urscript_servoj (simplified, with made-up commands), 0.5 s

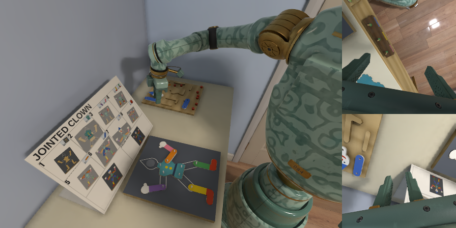R joints -25 68 30 115 102 -111 62, 332 -517 139, 8 -8 -99, 24 97 -6, 27. L joints 106 32 -111 115 -114 86 -124, 412 119 177, 0 0 -100, 0 100 0, 110. Torso joints 337. Base. Camera 596 7 603, -39 -61 -69, -85 53 1
right: servoj([-0.4402, 1.1836, 0.5259, 2.0016, 1.7815, -1.9334, 1.0820])
right: rq_move(192)
left: servoj([1.8567, 0.5668, -1.9324, 2.0051, -1.9931, 1.5035, -2.1683])
left: rq_move(0)
set_torso([0.337])
set_base([0.000, 0.000, 0.0000])

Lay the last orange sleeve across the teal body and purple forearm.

right: servoj([-0.3079, 0.8363, 0.6101, 1.9579, 1.7944, -2.3121, 1.1702])
left: servoj([1.8554, 0.5659, -1.9333, 2.0044, -1.9943, 1.5029, -2.1675])
